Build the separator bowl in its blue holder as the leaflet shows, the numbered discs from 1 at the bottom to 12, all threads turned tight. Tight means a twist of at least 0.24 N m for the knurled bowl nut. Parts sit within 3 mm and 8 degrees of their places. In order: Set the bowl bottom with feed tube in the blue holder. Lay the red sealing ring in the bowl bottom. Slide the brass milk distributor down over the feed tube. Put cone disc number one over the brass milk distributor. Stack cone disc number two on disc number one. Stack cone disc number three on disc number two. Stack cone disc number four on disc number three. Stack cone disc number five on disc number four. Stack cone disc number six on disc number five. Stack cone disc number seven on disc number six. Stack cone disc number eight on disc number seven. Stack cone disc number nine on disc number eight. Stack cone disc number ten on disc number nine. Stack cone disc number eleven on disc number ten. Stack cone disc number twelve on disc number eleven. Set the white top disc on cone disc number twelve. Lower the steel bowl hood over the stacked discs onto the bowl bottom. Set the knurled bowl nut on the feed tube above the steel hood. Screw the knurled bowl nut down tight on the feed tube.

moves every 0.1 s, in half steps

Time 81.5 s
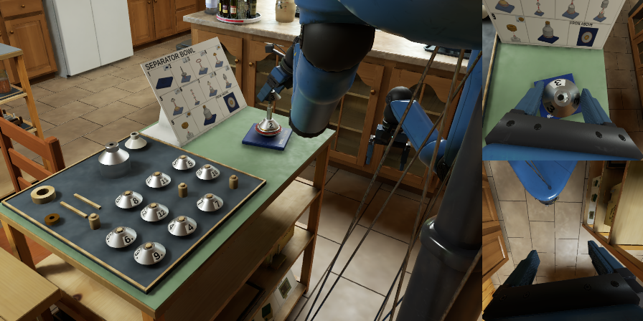C532 R621680531500600498407501536094e635634455 L524636569458583536566501575070e543609472

hold
hold
hold
L500516500
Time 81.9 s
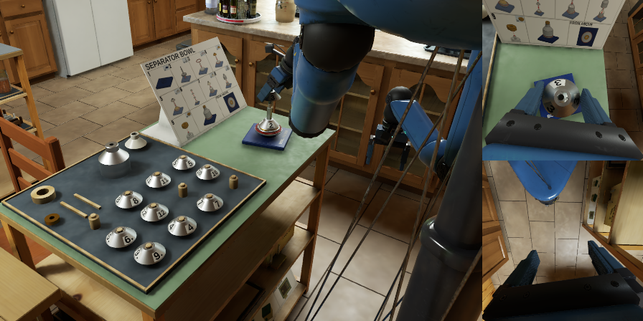C532 R621680531500600498407501536094e635634455 L524636569458583536566500575070e543609472

L500534498
L500544498
L500546500
L500548500
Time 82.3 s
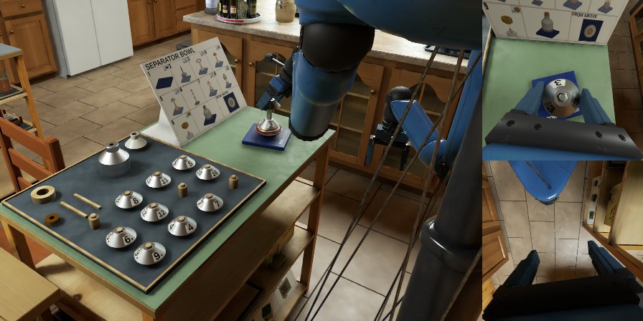C532 R621680531500600498407501536094e635634455 L524645569458583536566501575070e543611470

L500546498
L500546498
L500546500
L500542500
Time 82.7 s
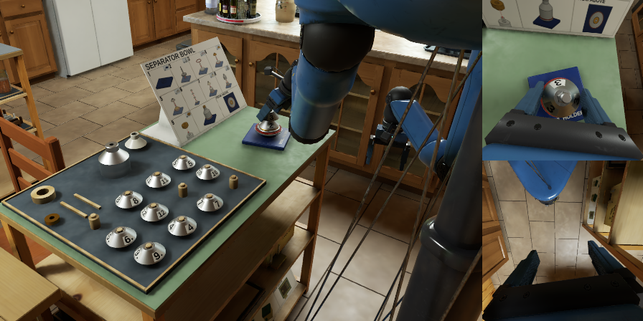C532 R621680531500600498407501536094e635634455 L524655569458583536566501575070e543612469

L500534500500500500511
L500518498
L500504498
hold
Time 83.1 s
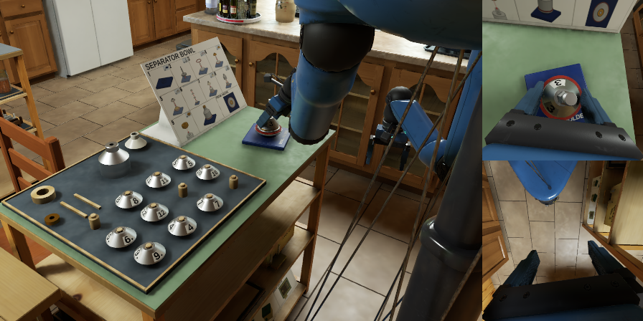C532 R621680531500600498407501536094e635634455 L524660569458583536566501575077e543612468

L500500500
hold
hold
hold
L507484493
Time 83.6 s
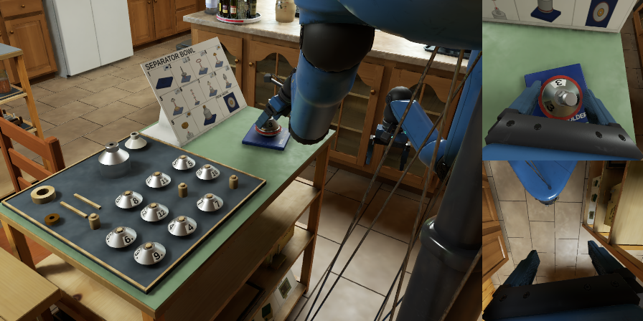C532 R621680531500600498407501536094e635634455 L525660569458583536566501575081e543612468

L516466483
L523448466500496500500
L521438449500494502500
L497452426502488502500
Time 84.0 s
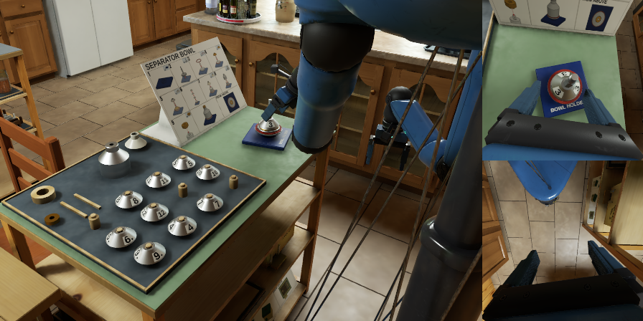C532 R621680531500600498407501536094e635634455 L529648561456583535564501577081e545616463

L470478408502480502500
L451498402499476504500
L442508402499476504500
L442512404499476504500
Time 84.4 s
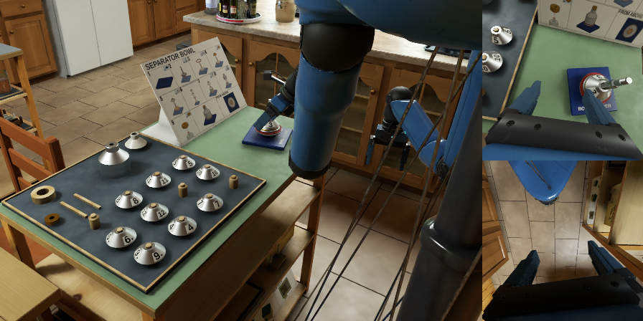C532 R621680531500600498407501536094e635634455 L519648539449582528550501587081e542625449

L442510402499476504500
L442510402501476504500
L442512402501476504500
L444512403499476504500
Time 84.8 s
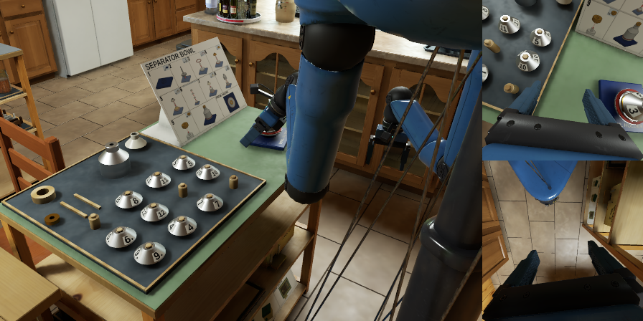C532 R621680531500600498407501536094e635634455 L507650518443580519534501594081e539631434

L444510403499476504500
L444510403499476504500
L444510403501476504500
L446510403501476504500
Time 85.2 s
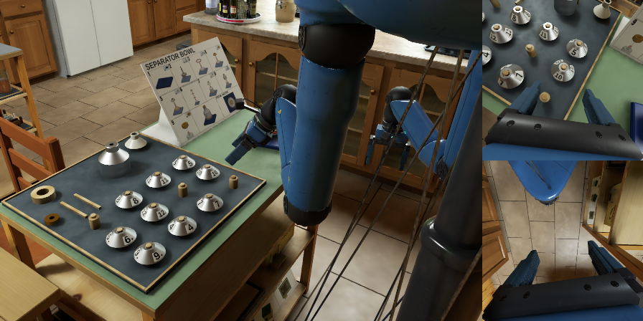C532 R621680531500600498407501536094e635634455 L495653496439578509517501599081e538634418

L446510403499476504500
L446510403499476504500
L446510403501476504500
L446510403501478504500
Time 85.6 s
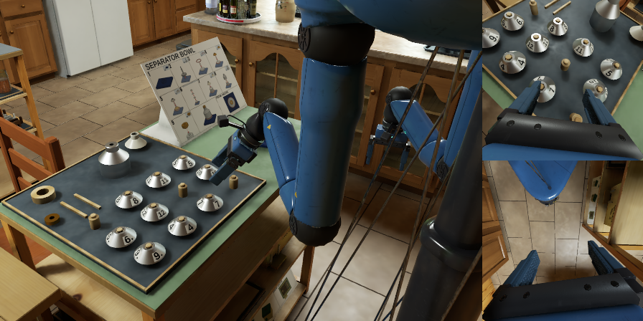C532 R621680531500600498407501536094e635634455 L483655475436577498499501600081e540634404

L448510404499478504500
L448510404499476504500
L448510406499476504500
L449510408499478504500
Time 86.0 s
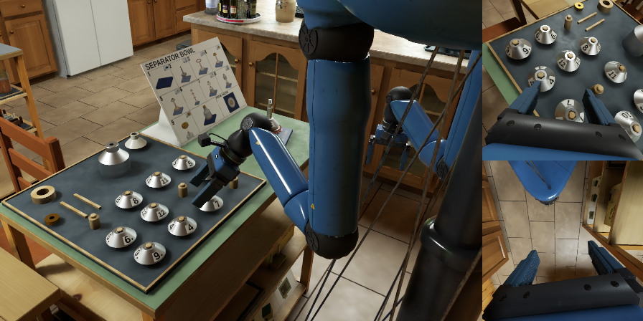C532 R621680531500600498407501536094e635634455 L472657454436576487481501598081e546633394

L454508415501480504500
L465506434501484504500
L476504456500490502500
L486502479498494502500
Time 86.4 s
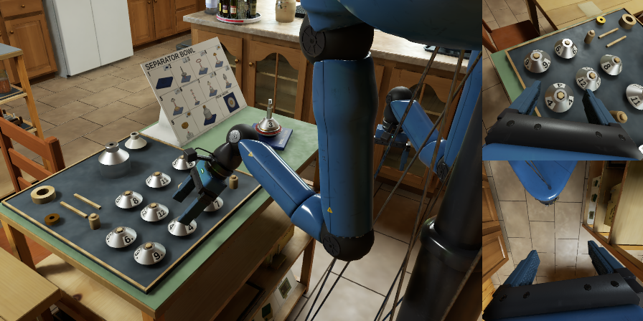C532 R621680531500600498407501536094e635634455 L465658441436575481471500596081e553631392

hold
L498500500500500500500
L500500500
hold
hold
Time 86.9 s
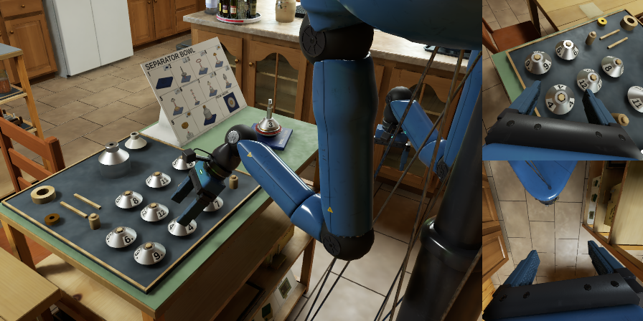C532 R621680531500600498407501536094e635634455 L465659440436574481471500596081e553631392

L500512500
L500526502
L498536502
L498540502
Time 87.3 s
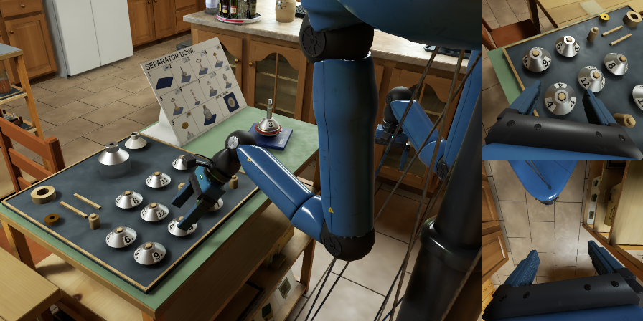C532 R621680531500600498407501536094e635634455 L464663441436574480471500596081e553631392

L498536500
L500528500
L500516500
hold
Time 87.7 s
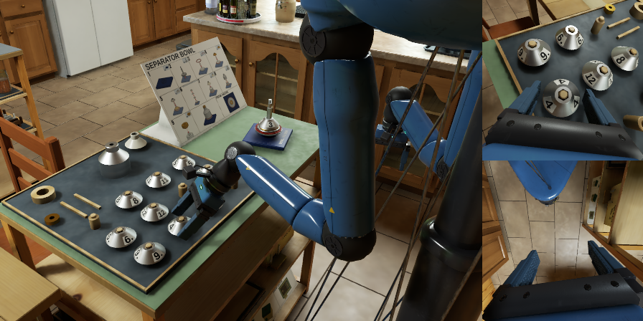C532 R621680531500600498407501536094e635634455 L464670441436574480471500596081e554631391

hold
L500500500500500500481
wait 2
L500498500
hold
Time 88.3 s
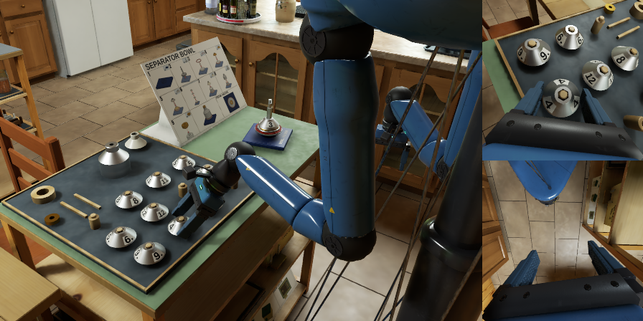C532 R621680531500600498407501536094e635634455 L464670441436574480471500596070e554631391

hold
hold
hold
L500480500
L502458502
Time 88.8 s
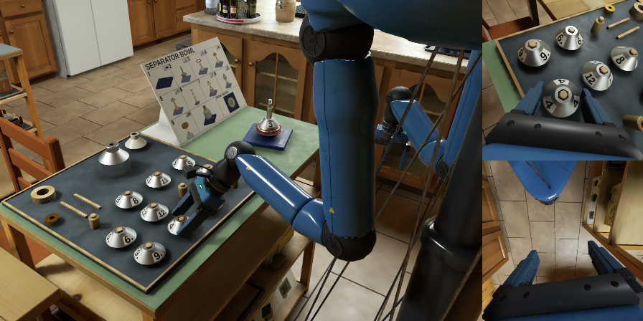C532 R621680531500600498407501536094e635634455 L464668441436574480471500596069e554631392

L507440516500504500500
L515430536500508500500
L528434561500514500500
L538444581500518500500
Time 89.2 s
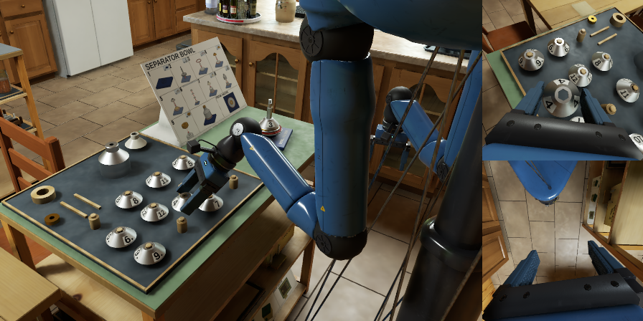C532 R621680531500600498407501536094e635634455 L468654448435574485477500597069e549632394

L542452592500520500500
L542456594500522500500
L544458595500522500500
L545460597500522498500
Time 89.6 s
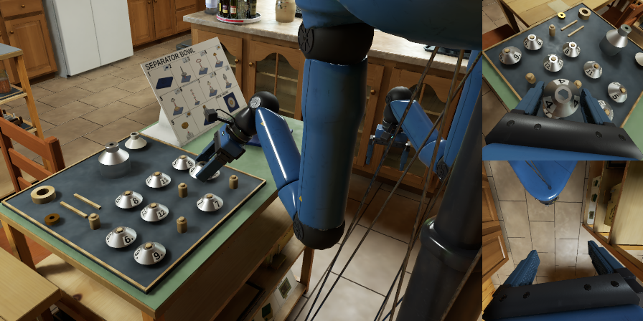C532 R621680531501600498407501536094e635634455 L477644469433574495493500600069e541634403

L545464599500524498500
L545468599500524500500
L547470599500522500500
L549474600500522500500
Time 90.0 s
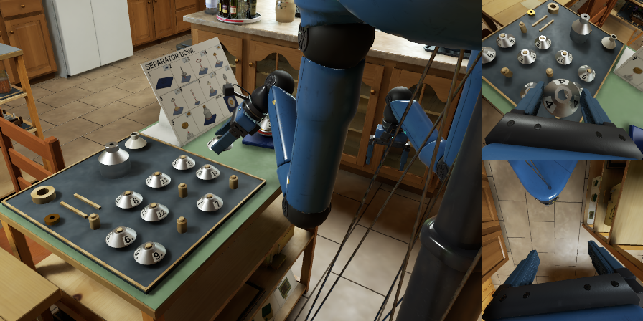C532 R621680531501600498407501536094e635634455 L487637491433574506510500600069e537634419

L549480602500524500500
L549486602500524498500
L549490602500522498500
L549494602502520500500
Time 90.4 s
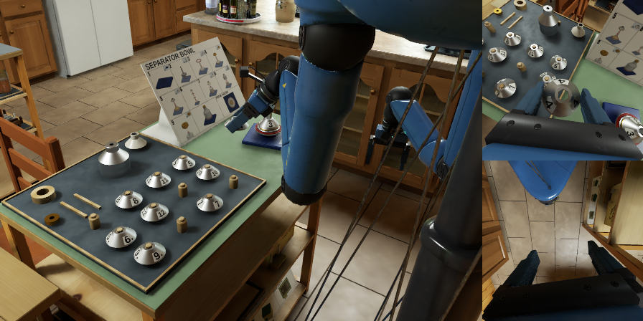C532 R621680531501600498407501536094e635634455 L498633513435574517527501596069e538631435

L549498602502518500500
L549498602500516498500
L551500600500514498500
L551502600502512500500
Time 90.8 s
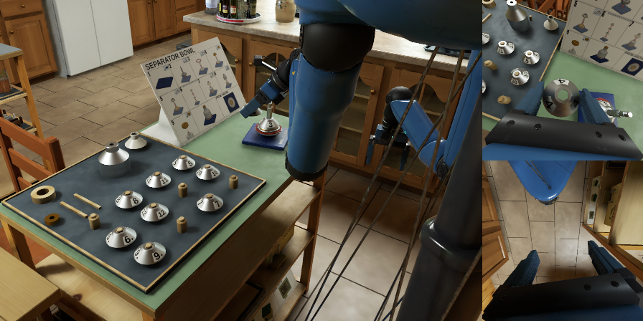C532 R621680531501600498407501536094e635634455 L509633536438575525538501593069e541625450

L549504600502510500500
L547504599500508498500
L546506595500506498500
L542508586
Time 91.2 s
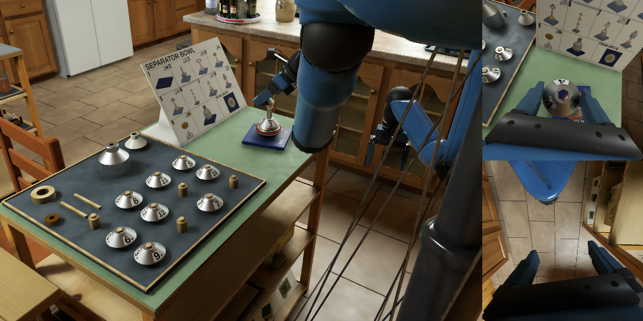C532 R621680531501600498407501536094e635634455 L519634558440575528543501590069e545614466

L533506566502502500500
L521504545
L509504524
L502502509
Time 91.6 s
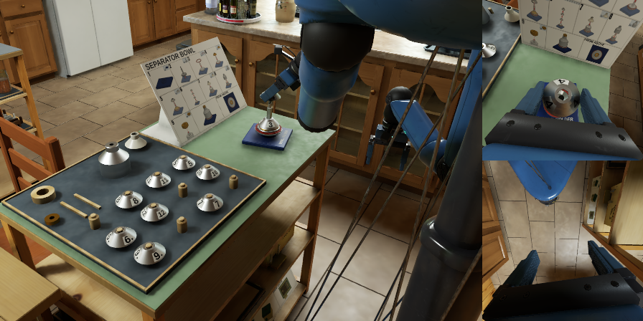C532 R621680531500600498407501536094e635634455 L524635569440574529544500590069e548607474

hold
hold
hold
L500516498
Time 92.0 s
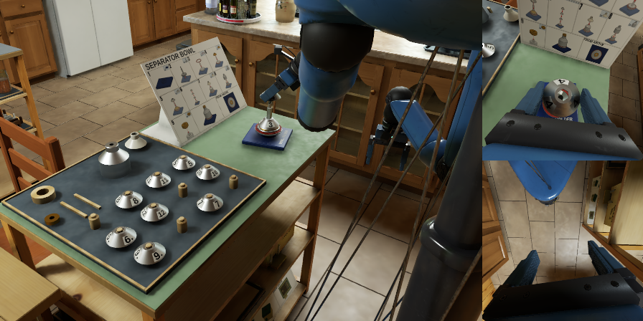C532 R621680531500600498407501536094e635634455 L524635569440574529544500590069e548606474

L501532496500502500500
L501542496
L500546498
L500546500
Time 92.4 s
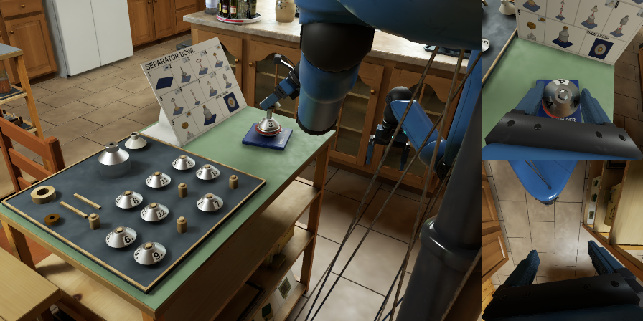C532 R621680531500600498407501536094e635634455 L524644568440574530545500590069e548608472

L500546500
L500546498
L500544498
L500540500
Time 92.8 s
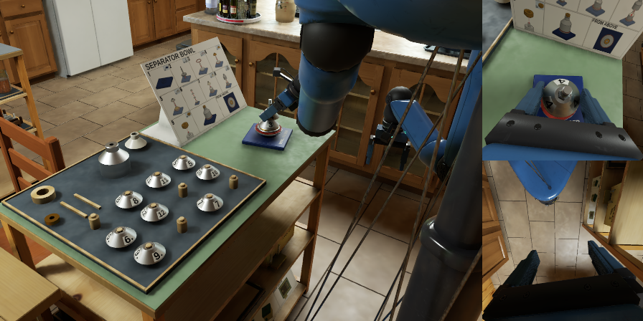C532 R621680531500600498407501536094e635634455 L524654568440574530545500590069e548609472

L500534500500500500512
L500518500
hold
hold
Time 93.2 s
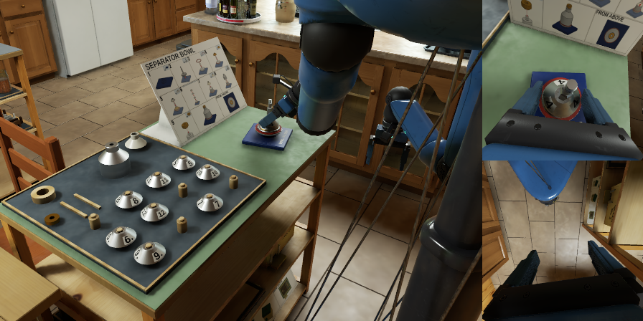C532 R621680531500600498407501536094e635634455 L524659569440574530545500590081e548608472

L500500498
hold
hold
hold
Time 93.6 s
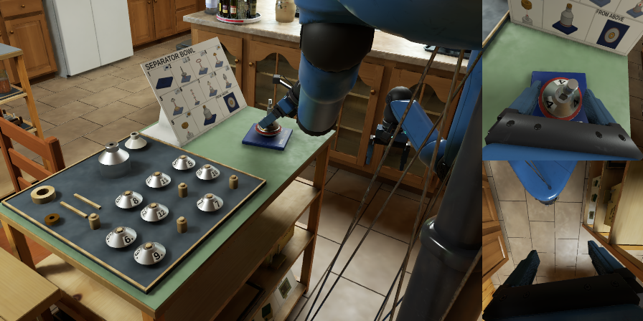C532 R621680531500600498407501536094e635634455 L525659568440574530545500590081e548608472

L507482495
L516462491
L528438483
L532418474
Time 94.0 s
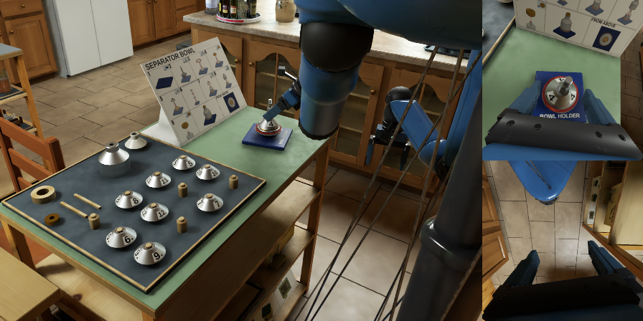C532 R621680531500600498407501536094e635634455 L529649566440574530545500589081e549610470

L518410461498496498500
L495418446498490498500
L458452438499486496500
L423488435499482496500
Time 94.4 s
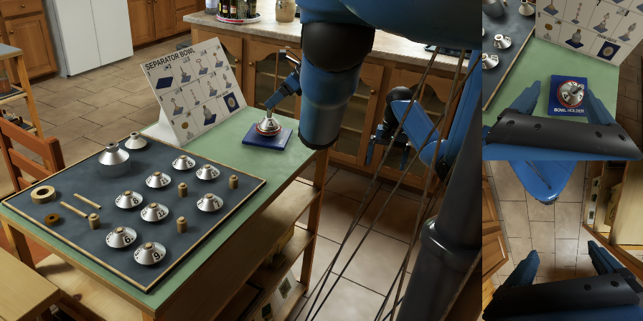C532 R621680531500600498407501536094e635634455 L525635554440576525538499593081e548614465

L406514440499482496500
L403528445499482496500
L405534448497484495500
L406534450496484497500
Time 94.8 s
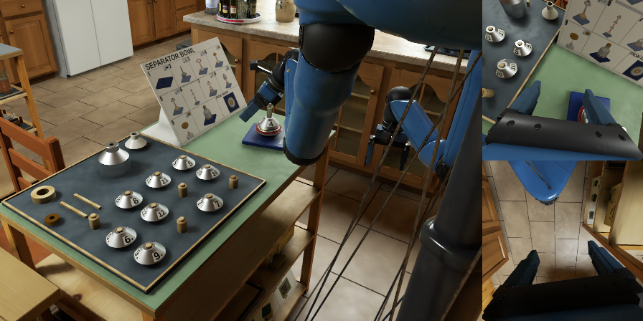C532 R621680531500600498407501536094e635634455 L504641542440579517526499597081e540621457

L406534450498484498500
L407534448499484496500
L407534448499484496500
L408534450499484496500
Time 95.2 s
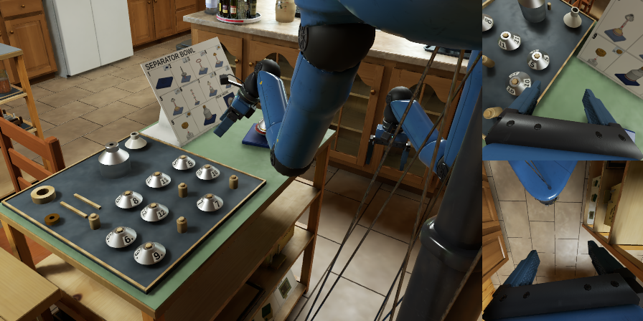C532 R621680531500600498407501536094e635634455 L483649530442581509514499599081e532624451

L408534450499484496500
L408532450499484496500
L412532451498484498500
L419532455498486498500
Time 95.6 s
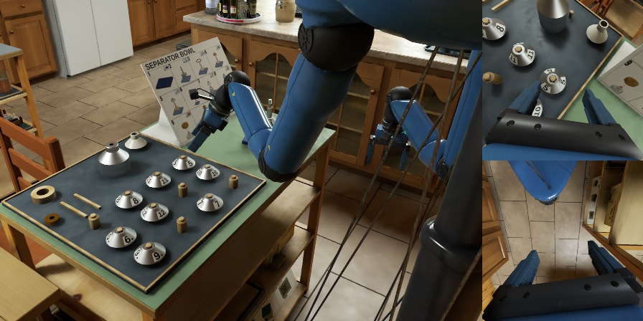C532 R621680531500600498407501536094e635634455 L463656519443583501502500600081e525625446

L436524464500490498500
L456514475500492498500
L480506488
L495500497
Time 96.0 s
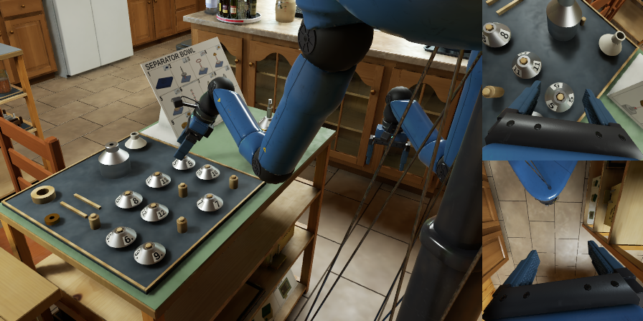C532 R621680531500600498407501536094e635634455 L455659515445583498497500600081e522625445

L500500500
hold
hold
hold
L500510500
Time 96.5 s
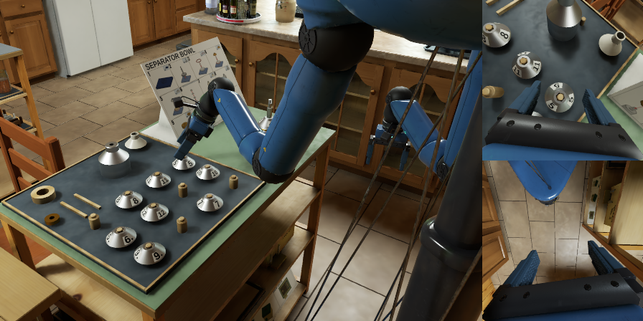C532 R621680531500600498407501536094e635634455 L455659515445583498497500600081e522625445

L500524500
L502534498
L502540498
L500536500502500502500
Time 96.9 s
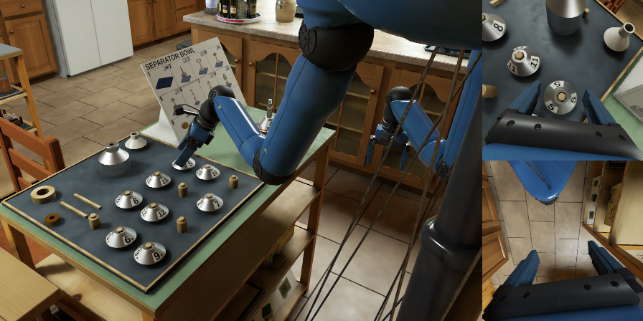C532 R621680531500600498407501536094e635634455 L456666515445583498497500600081e522626444

L500528500
L500514498
L500504498
hold
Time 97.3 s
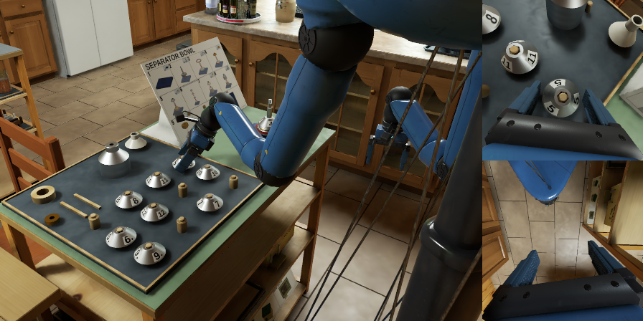C532 R621680531500600498407501536094e635634455 L456670515444583499497500600081e522626443

L500500500500500500481
hold
hold
hold
hold
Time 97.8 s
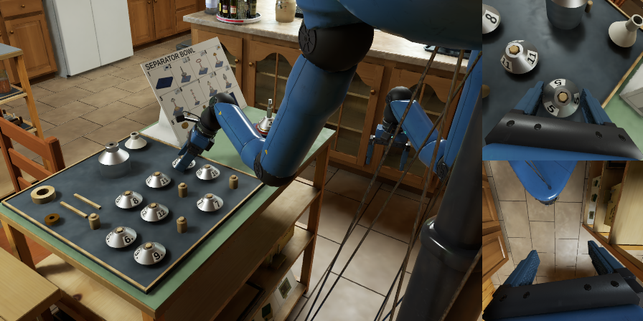C532 R621680531500600498407501536094e635634455 L455670515444583499497500600071e522626443

hold
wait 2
L502480500
L505458503
L509440508
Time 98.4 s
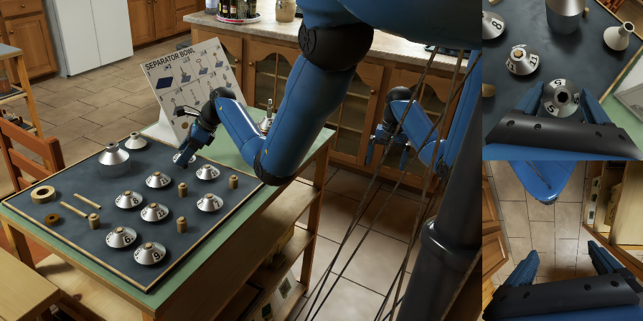C532 R621680531500600498407501536094e635634455 L456664515444583499497499600070e522626444

L512426511498502500500
L521418517498506500500
L530420523500508500500
L537424530500512500500
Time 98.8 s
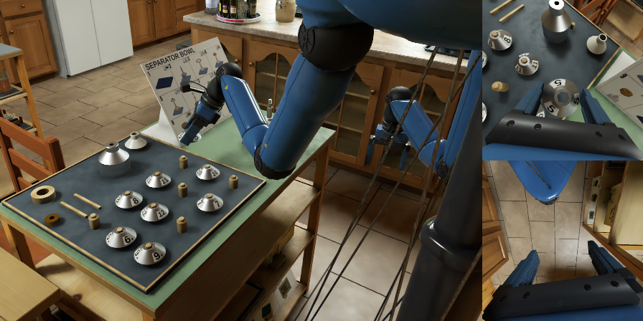C532 R621680531500600498407501536094e635634455 L461647520444583502502500600070e523624448

L545428538500516500500
L556434544500522500500
L567442553500526500500
L576454558500528500500
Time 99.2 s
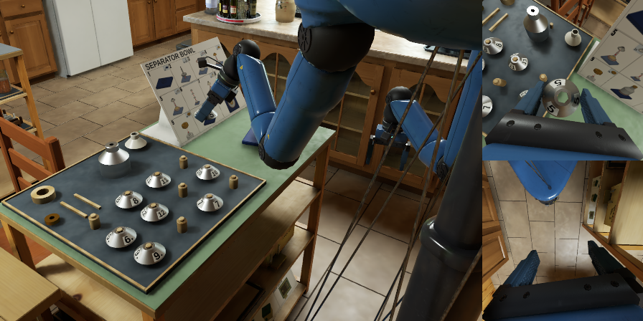C532 R621680531501600498407501536094e635634455 L475633530445583511520500598070e525621454

L581464564500532500500
L584478566500534500500
L588490569502536500500
L588502569502536498500
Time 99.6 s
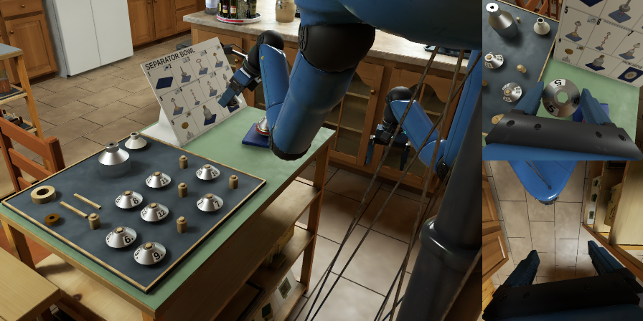C532 R621680531500600498407501536094e635634455 L493629545449582525544500590070e531619460

L588510569500534498500
L588518567500532500500
L586520567502528500500
L585518564502520498500
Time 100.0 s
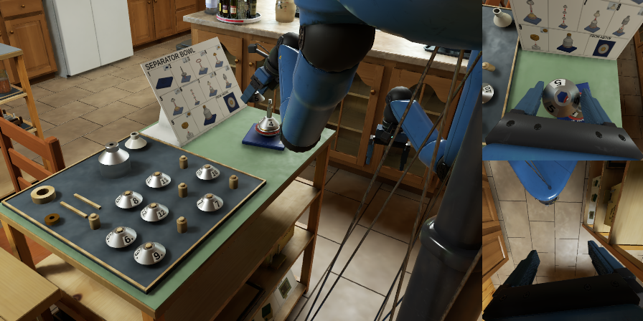C532 R621680531501600498407501536094e635634455 L513633560456582536563500578070e538616464

L578516557500512498500
L561510543500506500500
L539506528
L520502514
